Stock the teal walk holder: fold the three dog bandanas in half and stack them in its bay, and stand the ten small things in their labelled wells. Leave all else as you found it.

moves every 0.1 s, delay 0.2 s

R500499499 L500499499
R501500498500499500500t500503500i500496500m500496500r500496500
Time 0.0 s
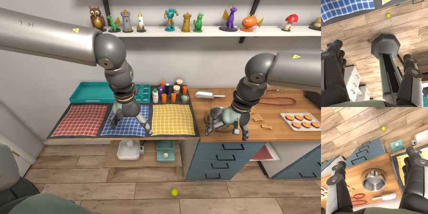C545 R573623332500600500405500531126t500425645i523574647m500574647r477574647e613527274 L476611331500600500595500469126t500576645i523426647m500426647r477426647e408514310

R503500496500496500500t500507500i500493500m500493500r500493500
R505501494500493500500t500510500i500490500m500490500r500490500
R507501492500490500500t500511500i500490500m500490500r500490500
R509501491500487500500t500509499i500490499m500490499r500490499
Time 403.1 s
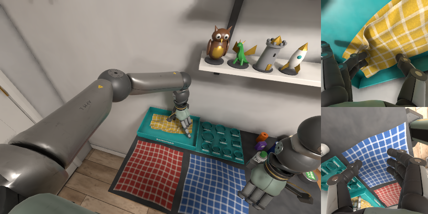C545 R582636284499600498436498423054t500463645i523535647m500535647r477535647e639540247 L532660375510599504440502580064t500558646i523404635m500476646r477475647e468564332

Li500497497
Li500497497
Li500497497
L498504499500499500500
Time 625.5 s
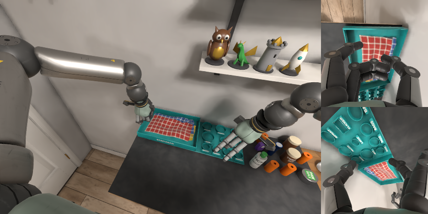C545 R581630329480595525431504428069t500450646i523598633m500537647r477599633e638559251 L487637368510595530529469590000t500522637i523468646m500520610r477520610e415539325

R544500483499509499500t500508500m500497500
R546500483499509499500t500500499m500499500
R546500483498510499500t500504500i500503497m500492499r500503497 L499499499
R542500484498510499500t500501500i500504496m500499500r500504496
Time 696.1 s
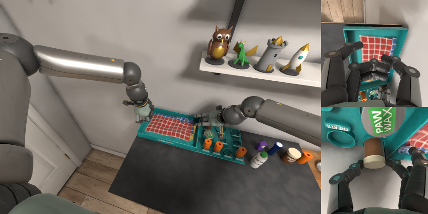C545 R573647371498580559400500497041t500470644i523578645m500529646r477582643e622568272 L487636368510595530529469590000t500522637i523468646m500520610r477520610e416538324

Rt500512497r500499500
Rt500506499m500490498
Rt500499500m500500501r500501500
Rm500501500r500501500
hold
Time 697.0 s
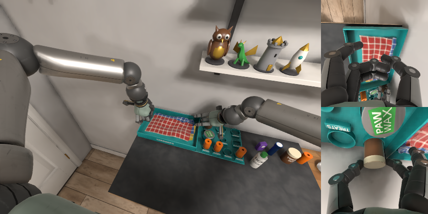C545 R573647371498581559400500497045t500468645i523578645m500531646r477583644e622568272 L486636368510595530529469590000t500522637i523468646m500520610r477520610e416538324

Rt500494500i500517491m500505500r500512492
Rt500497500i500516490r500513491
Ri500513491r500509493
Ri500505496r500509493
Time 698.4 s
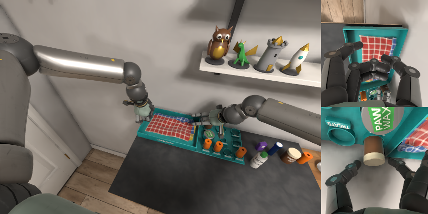C545 R573644370498580560400500496060t500460645i523601630m500538646r477600631e623567272 L487636368510595530529469590000t500522637i523468646m500520610r477520610e416538324

R525483478502494501500r500502498
R536486472502492500500
R541488471502492500500e530492455
R543490472501492500500e525492456
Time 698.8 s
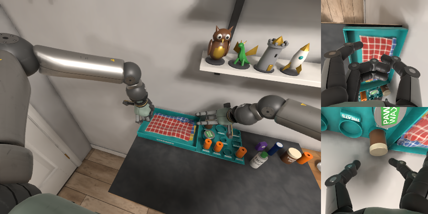C545 R579636365493577563401500489062t500459645i523603629m500539646r477603629e631564262 L487636368510595530529469590000t500522637i523468646m500520610r477520610e416538324

R540492476501491500500e518496461
R539493480500491500500e514497466
R539493481500491500500e511495469
R539494482500491500500
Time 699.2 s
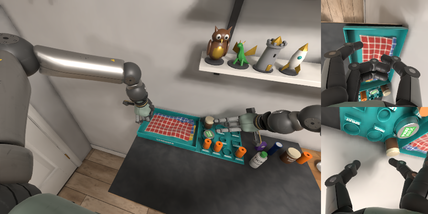C545 R594633355486576564402500478062t500459645i523603629m500539646r477603629e642561243 L486636368510595530529469590000t500522637i523468646m500520610r477520610e415538325

R540494482500491500500
R541495481500491500500
R540496481500491500500
R539497480500492500500
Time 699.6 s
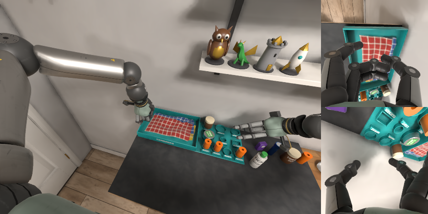C545 R614630346476576561407500463062t500459645i523603629m500539646r477603629e646559230 L486636368510595530529469590000t500522637i523468646m500520610r477520610e415538325

R539498479500492500500
R538502478500492500500
R539505476500492500500
R537507476500492500500
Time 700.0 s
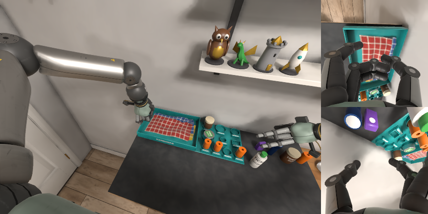C545 R631629338468575557413500451062t500459645i523603629m500539646r477603629e648558221 L486636368510595530529469590000t500522637i523468646m500520610r477520610e415538325

R536509478500493500500e501497504
R530512482499494500500
R524515486500495499500
R516517489500497499500
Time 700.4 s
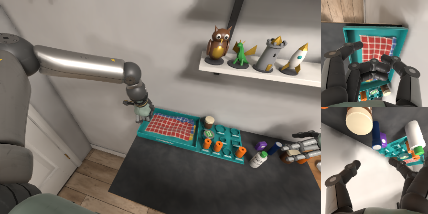C545 R648632327461575553419500441062t500459645i523603629m500539646r477603629e648558219 L486636368510595530529469590000t500522637i523468646m500520610r477520610e415538325

R510514493
R505509496
R501504498500500500500
hold
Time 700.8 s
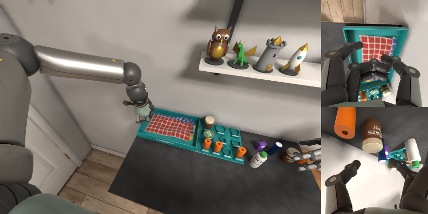C545 R656638323459575551423500437062t500459645i523603629m500539646r477603629e647560222 L486637368510595530529469590000t500522637i523468646m500520610r477520610e415538325

hold
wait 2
R498498499
R497498499
hold
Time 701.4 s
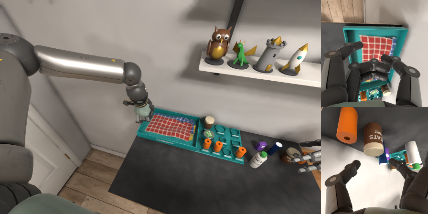C545 R657641323458575551423500437062t500459645i523603629m500539646r477603629e647560222 L486636368510595530529469590000t500522637i523468646m500520610r477520610e415538325

hold
hold
R498500500
R498502500
R499505501
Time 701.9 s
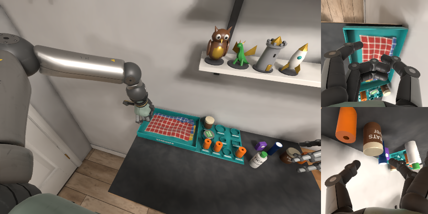C545 R657640322459575551423500437062t500459645i523603629m500539646r477603629e647560222 L486636368510595530529469590000t500522637i523468646m500520610r477520610e415538325

R499507501
R499508500
R498509500
R498509500
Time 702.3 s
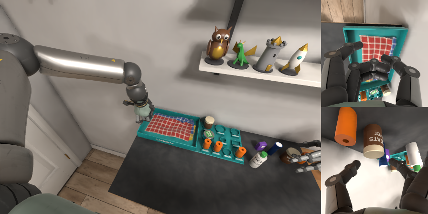C545 R657643323458575551423500437062t500459645i523603629m500539646r477603629e647561223 L486636368510595530529469590000t500522637i523468646m500520610r477520610e415538325

R499508500
R499505500
R499503499
hold
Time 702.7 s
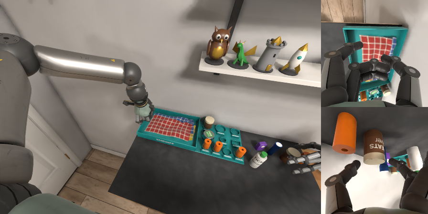C545 R657647323458575551423500437062t500459645i523603629m500539646r477603629e647563225 L486636368510595530529469590000t500522637i523468646m500520610r477520610e415538325

hold
R498499499
hold
hold
hold
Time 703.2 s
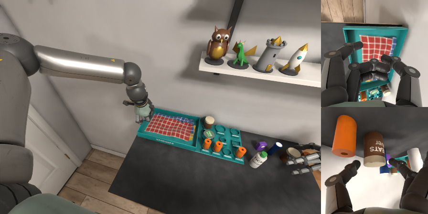C545 R657648323459575551423500437062t500459645i523603629m500539646r477603629e647563225 L486636368510595530529469590000t500522637i523468646m500520610r477520610e415538325

Rt500503500m500497500
Rt500505500m500495500
hold
Rt500505500m500495500
Rt500505500m500495500
Rt500505500m500495500
Rt500505500m500495500
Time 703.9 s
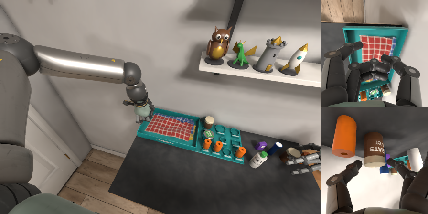C545 R657648323459575551423500437053t500463645i523603629m500535646r477603629e647563225 L486636368510595530529469590000t500522637i523468646m500520610r477520610e415538325

Rt500505500m500495500
Rt500505500m500495500
Rt500502499m500496499
Rt500507498i500495504m500488497r500495504
Rt500512497i500494505m500481494r500494505
Rt500513497i500494505m500481494r500494505
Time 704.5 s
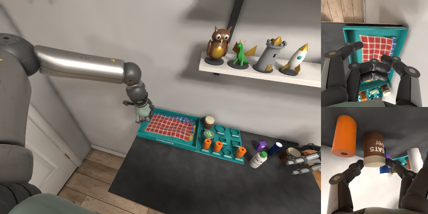C545 R657648323459575551423500437043t500469645i523603629m500530647r477603629e647563225 L486636368510595530529469590000t500522637i523468646m500520610r477520610e415538325

Rt500514497i500494505m500480495r500494505
Ri500494505m500481495r500494505
Ri500493505r500493505
Rt500513497i500493504r500493504
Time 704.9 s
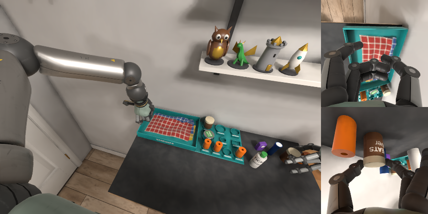C545 R657648323459575551423500437041t500469645i523596634m500528646r477596634e647563225 L486636368510595530529469590000t500522637i523468646m500520610r477520610e415538325

R499495499i500493504m500480494r500494504
R499490499i500493504r500494504
R499483499500501500500i500493504r500493504
R499477499500502500500i500493504r500496502
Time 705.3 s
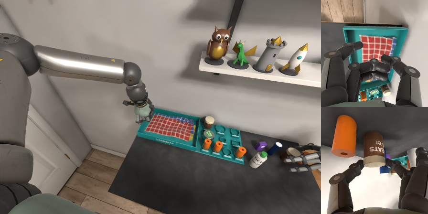C545 R657648323459575551423500437041t500470645i523588640m500528646r477588640e647563225 L486636368510595530529469590000t500522637i523468646m500520610r477520610e415538325

R498470500500502500500
R498467500499503500500i500496502r500498501
R494464503500505500500
R488463507500507500500
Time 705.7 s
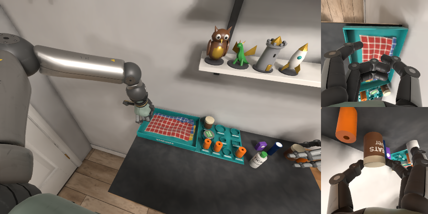C545 R657639323460575552421500439041t500470645i523580644m500528646r477583643e647560221 L486636368510595530529469590000t500522637i523468646m500520610r477520610e415538325

R482470510500508500500
R478480513500507500500
R476491515500506500500
R473497517500505500500
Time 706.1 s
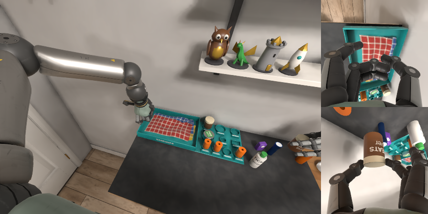C545 R653625327465576555415500447041t500470645i523578645m500528646r477581644e648557216 L486636368510595530529469590000t500522637i523468646m500520610r477520610e415538325

R470499518500504500500e499498511
R467500518500504500500
R466500519501504500500
R467501519501504500500
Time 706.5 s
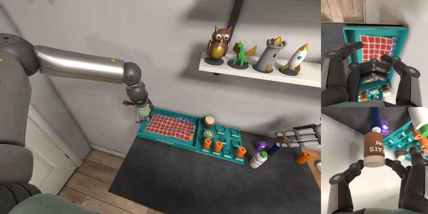C545 R642623334470576558411500454041t500470645i523578645m500528646r477581644e648556218 L486636368510595530529469590000t500522637i523468646m500520610r477520610e415538325

R469502517500503500500
R469504517
R470506517
R470509517
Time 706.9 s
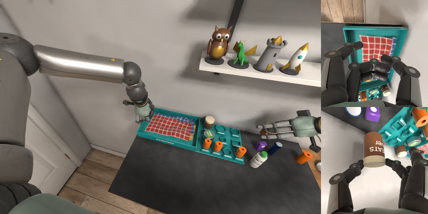C545 R628623343473576560409500459041t500470645i523578645m500528646r477581644e647557224 L486636368510595530529469590000t500522637i523468646m500520610r477520610e415538325

R471511516500501500500e494504524
R471512516e493502526
R471513516
R471513516
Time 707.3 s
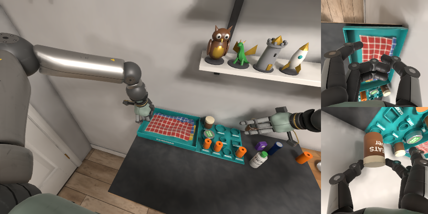C545 R615628351474576560408500460041t500470645i523578645m500528646r477581644e645558234 L486636368510595530529469590000t500522637i523468646m500520610r477520610e415538325

R472513515501501500500
R473513515
R474513515
R477512513
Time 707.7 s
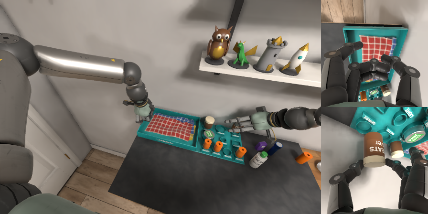C545 R604633357474576560408500460041t500470645i523578645m500528646r477581644e642561244 L486636368510595530529469590000t500522637i523468646m500520610r477520610e415538325

R482509509500500500500
R486506506
R492503504
hold
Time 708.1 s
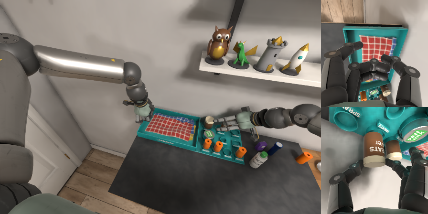C545 R593640364474576560408500461041t500470645i523578645m500528646r477581644e638565252 L486636368510595530529469590000t500522637i523468646m500520610r477520610e416538324

hold
hold
hold
hold
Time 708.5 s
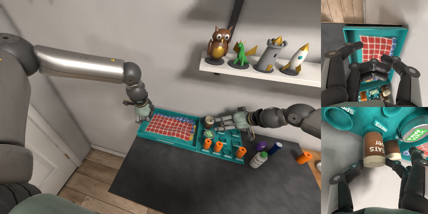C545 R591641365474576560408500461041t500470645i523578645m500528646r477581644e636565254 L486636368510595530529469590000t500522637i523468646m500520610r477520610e415538324

R500499499
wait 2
R500499498
R500501499
R500503500
R500504500
R500504499
R499503498
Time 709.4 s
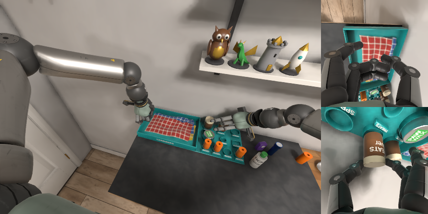C545 R591642366474575560408500461041t500470645i523578645m500528646r477581644e636566254 L486636368510595530529469590000t500522637i523468646m500520610r477520610e415538324

R499503499
R499503499
R500503499
R500503499
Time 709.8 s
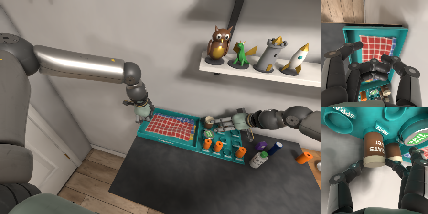C545 R591644366474576560408500461041t500470645i523578645m500528646r477581644e636567254 L486636368510595530529469590000t500522637i523468646m500520610r477520610e415538324

R500502499
R500502498
R500502498
R500502499
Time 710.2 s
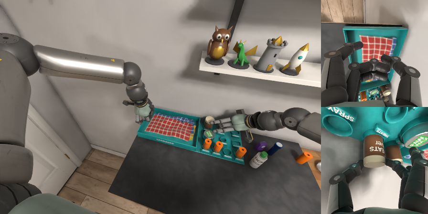C545 R591646366474575560408500461041t500470645i523578645m500528646r477581644e636568254 L486636368510595530529469590000t500522637i523468646m500520610r477520610e415538324

R499502499
R499502499
R500501498
R500501498
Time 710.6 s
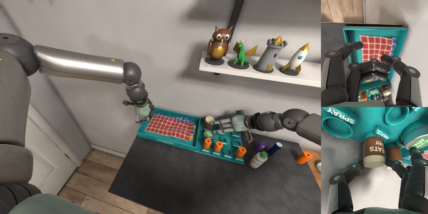C545 R591647366474575560408500461041t500470645i523578645m500528646r477581644e636568255 L486636368510595530529469590000t500522637i523468646m500520610r477520610e415538324

R500499499
hold
hold
hold
